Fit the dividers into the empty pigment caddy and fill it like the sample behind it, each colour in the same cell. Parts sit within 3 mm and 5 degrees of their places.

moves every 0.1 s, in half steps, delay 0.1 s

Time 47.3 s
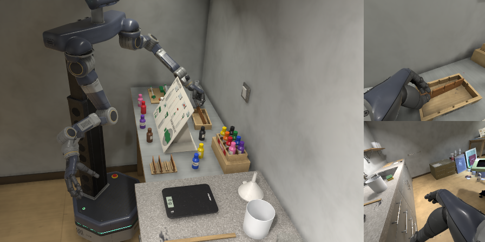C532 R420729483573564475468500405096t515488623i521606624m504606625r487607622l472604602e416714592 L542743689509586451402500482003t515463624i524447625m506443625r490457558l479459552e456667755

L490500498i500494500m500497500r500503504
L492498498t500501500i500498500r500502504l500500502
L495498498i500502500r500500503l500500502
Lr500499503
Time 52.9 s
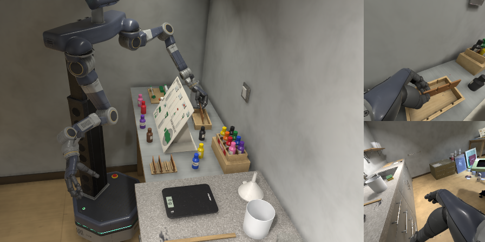C532 R420729483573564475468500405096t515488623i521606624m504606625r487607622l472604602e416713592 L545742681496578438400492497000t515462624i524446625m506446625r490458557l479459553e481644746

hold
hold
hold
L497502499499496498500
L496506500501494497500
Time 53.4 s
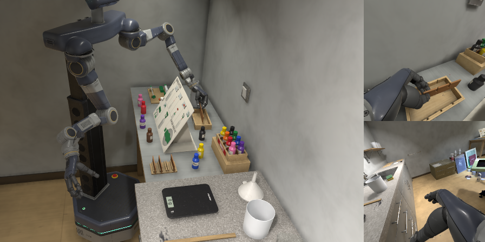C532 R420729483573564475468500405096t515488623i521606624m504606625r487607622l472604602e416713592 L545742681496578438400492497000t515462624i524446625m506446625r490458557l479459553e481644746

L493508499503494496500
L496506500502494495500
L498506501
L497508499
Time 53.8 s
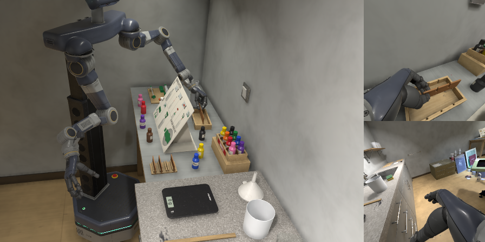C532 R420729483573564475468500405096t515488623i521606624m504606625r487607622l472604602e416713592 L545744681500579439400494493000t515462624i524446625m506446625r490458557l479459553e473655750

L499508494
L499506494
L498508496
L497510499
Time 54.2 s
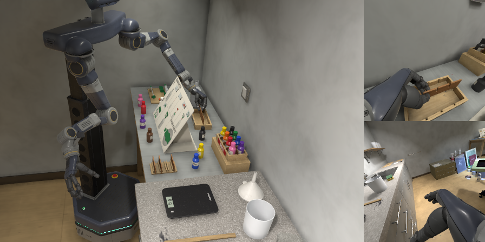C532 R420729483572564475468500405096t515488623i521606624m504606625r487607622l472604602e416713592 L545746680501579439400495492000t515462624i524446625m506446625r490458557l479459553e472657750

L496510502
L497508504
L497508504497498499500t502493498i500503499m499504498
L499508503
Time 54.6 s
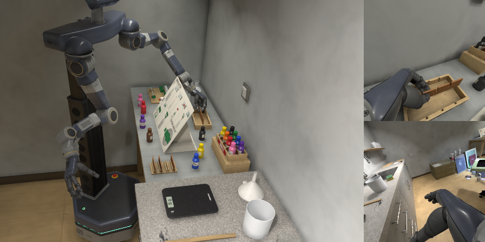C532 R420729483573564475468500405096t515488623i521606624m504606625r487607622l472604602e416713592 L545748680501579438400495492000t515462624i524446625m506446625r490458557l479459553e472659750

L498504501
L497502499
hold
hold
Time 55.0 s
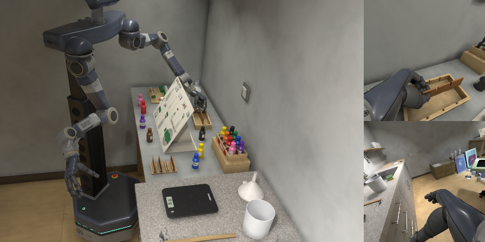C532 R420729483573564475468500405096t515488623i521606624m504606625r487607622l472604602e416713592 L545750681502578438400495491000t516462624i524446625m506447625r490458557l479459553e472660749

hold
L496502500503502496500
L496504500503502494500
L498508501503500494500
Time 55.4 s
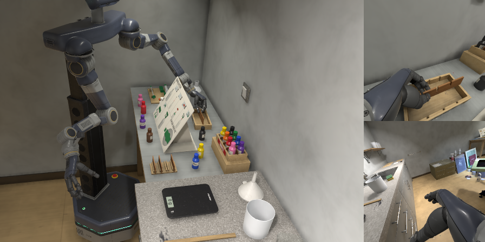C532 R420729483573564475468500405096t515488623i521606624m504606625r487607622l472604602e416713592 L545750681503579438400497492000t516462624i524446625m506447625r490458557l479459553e471661750

L498510501503500496500
L497514499
L497518499502500499500t499494498m500502499
Lt499498500i500501500m500501500
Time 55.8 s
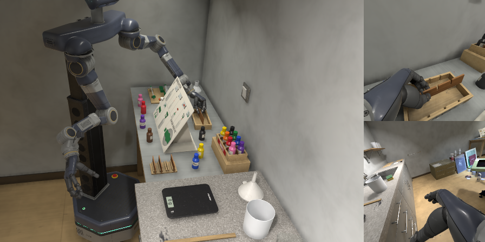C532 R420729483573564475468500405096t515488623i521606624m504606625r487607622l472604602e416713592 L545753681504579439400500492000t517462624i524446625m506447625r490458557l479459553e468666750

L498506501t499501500i500499500m500499500
Lt500502500i500497500m500497500
Lt500503500i500496500m500496500
Lt500504500i500495500m500495500
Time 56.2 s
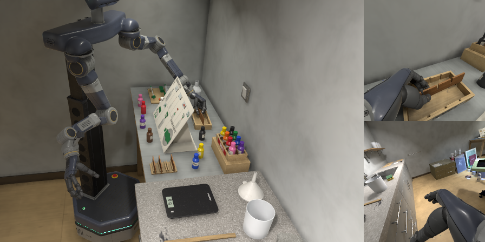C532 R420729483573564475468500405096t515488623i521606624m504606625r487607622l472604602e416713592 L545754681505580440400500492004t516464625i524445625m506445625r490458557l479459552e468668749

Lt499504500i500495500m500495501r500500504l500501502
Lt499502500m500496501r500501505
Lr500501506l500501505
Lm501498500r500503508
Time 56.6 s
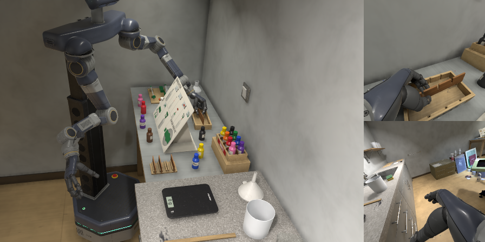C532 R420729483573564475468500405096t515488623i521606624m504606625r487607622l472604602e416713592 L545754681505580440400500492013t516468625i524439625m506440626r490459559l478460554e468668749

Li499500500r500502508l501501504
L496504497r499501509
Lr499500508
Lr499499508l500500501
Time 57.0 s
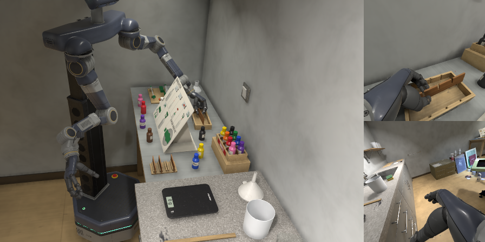C532 R420729483573564475468500405096t515488623i521606624m504606625r487607622l472604602e416713592 L545753681505580440400500492014t515468625i524439625m507438625r490461564l479461559e467668750

Lr500498508
Lr500497507
L495508496494498501500
L495508496491498500500
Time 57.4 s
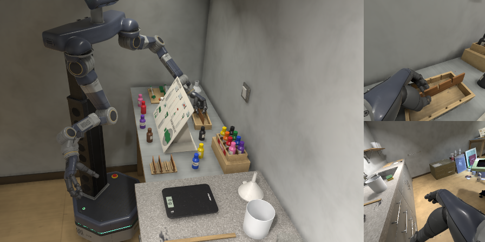C532 R420729483573564475468500405096t515488623i521606624m504606625r487607622l472604602e416713592 L545753681505580440400500492014t515468625i523439625m507438625r490461567l479461559e467668750

L495506496488498499500r499498505
L494506494488498499500r499498504
L494506494489496501500
L494506494489496501500
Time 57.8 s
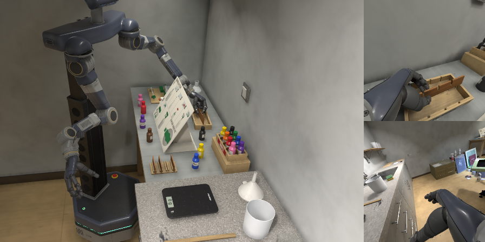C532 R420729483573564475468500405096t515488623i521606624m504606625r487607622l472604602e416713592 L545752681507577436401501489014t515468625i523439625m507438625r490459567l479461559e466668750

L494506492489498501500
L494504492488498499500r500499503
L495504491488498499500
L495504491491496500500t500495500i500504500m500505500r500501501
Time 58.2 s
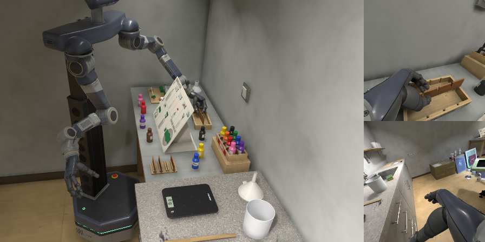C532 R420729483573564475468500405096t515488623i521606624m504606625r487607622l472604602e416713592 L545751681509573432401500487014t515468625i523439625m507438625r490459567l479461560e465668750

L494506492494498501500t500494500r500501499
L494506494t500494500i500505500m500506500
Lt500499500i500505500m500506500
Lt500499499i500505500m500506500
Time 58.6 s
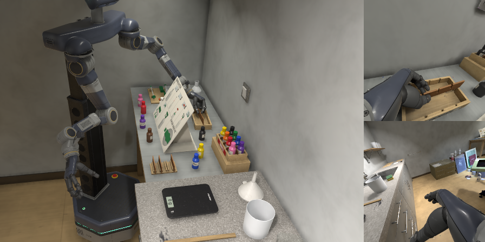C532 R420729483573564475468500405096t515488623i521606624m504606625r487607622l472604602e416713592 L545751680510571430401500486006t515465625i523443625m507444626r490460565l479461559e465669750

Li500505500
Lt500493498i500501499m499501499r500500501
Lt501488497i499501499m499502498r500500498l500499498
Lr500500497l501500497
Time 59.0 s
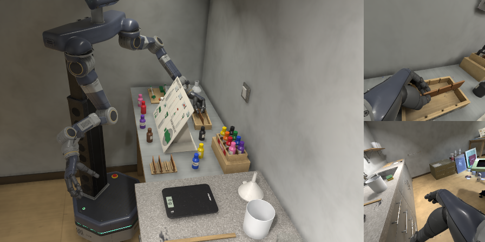C532 R420729483573564475468500405096t515488623i521606624m504606625r487607622l472604602e416713592 L545751680510571430401500486002t515465625i523448625m506448626r490460565l479461559e465669750

Lt500491498i499502499l501499497
Li500502499r500500497l501499498
L496500497r500500497l500500498
L496490497l500500498
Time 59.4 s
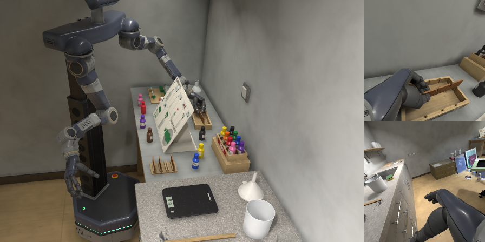C532 R420729483573564475468500405096t515488623i521606624m504606625r487607622l472604602e416713592 L544751680510570430401500486000t515462625i523447625m506447625r490459561l479460556e465669750

L496478497m500504498r500499497l500500498
L498468501t500495498i500502499m500502498
L498468501m500502499r500499499l500499499
L499470498500500500500
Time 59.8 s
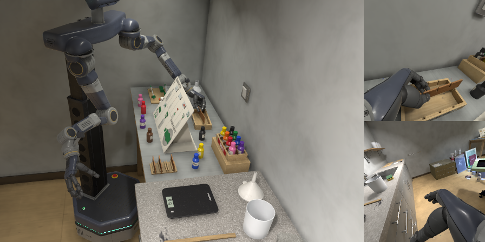C532 R420729483573564475468500405096t515488623i521606624m504606625r487607622l472604602e416713592 L544747680510570429401499486001t515462625i524447625m506447625r490459558l478460553e464667751

L497474499503500501500r500500501l500500501
L498482501506500503500
L500490500507502505500
L500494500507502505500
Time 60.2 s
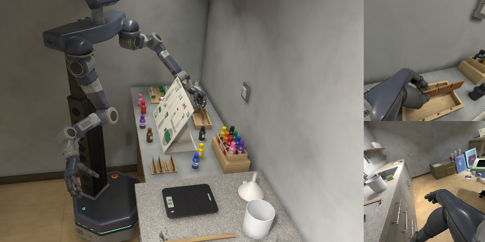C532 R420729483573564475468500405096t515488623i521606624m504606625r487607622l472604602e416713592 L544743680509572431401499486001t515462624i524447625m506446625r490459559l478460554e463664753

L501494502507502505500
L500494500509500504500
L498496501509500504500
L498496501507502505500
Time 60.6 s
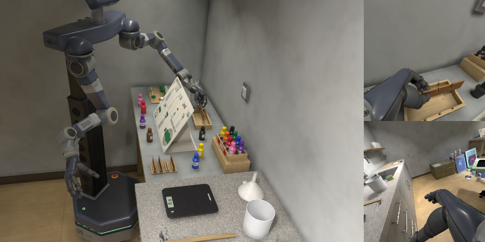C532 R420729483573564475468500405096t515488623i521606624m504606625r487607622l472604602e416713592 L545742680505577436401495486001t515462624i524447625m506446625r490459559l478460554e465661753

L500494500509502504500
L500496500510500506500
L500496500507500505500e508492498
hold
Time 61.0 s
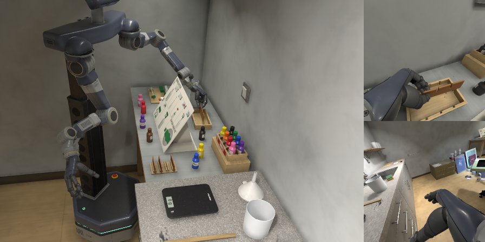C532 R420729483573564475468500405096t515488623i521606624m504606625r487607622l472604602e416713592 L545741681501581441401492487001t515462624i524447625m506446625r490459559l478460554e468659752

hold
hold
L496502500503500496500
L496504500504498495500
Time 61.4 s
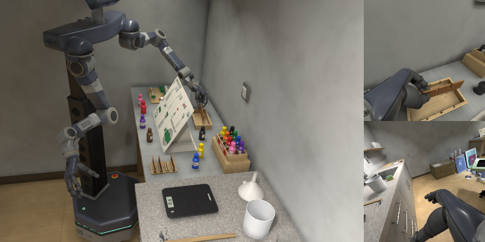C532 R420729483573564475468500405096t515488623i521606624m504606625r487607622l472604602e416713592 L545741681501582442401492487001t515462624i524447625m506446625r490459559l478460554e468658752

L494504501503498494500
L495504503505498493500
L496506500505498493500
L497506499503498494500
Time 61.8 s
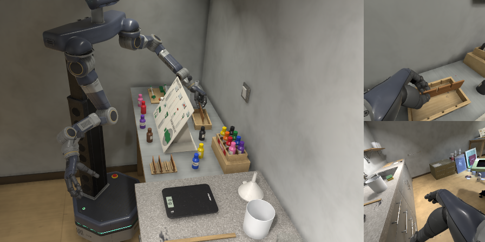C532 R420729483573564475468500405096t515488623i521606624m504606625r487607622l472604602e416713592 L545743681506583445401497485001t515462624i524447625m506446625r490459559l478460554e462667753

L496508500
L497510499
L498508496
L499506494
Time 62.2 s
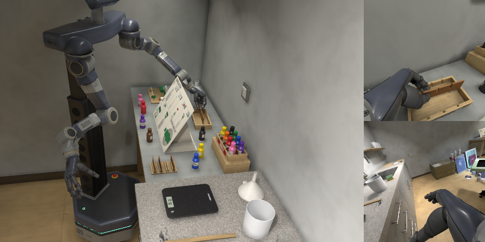C532 R420729483573564475468500405096t515488623i521606624m504606625r487607622l472604602e416713592 L544745681508584446401499485001t515462624i524447625m506446625r490459559l478460554e459672752

L500506496
L497510499
L497510504499500498500
L497510504497500499500
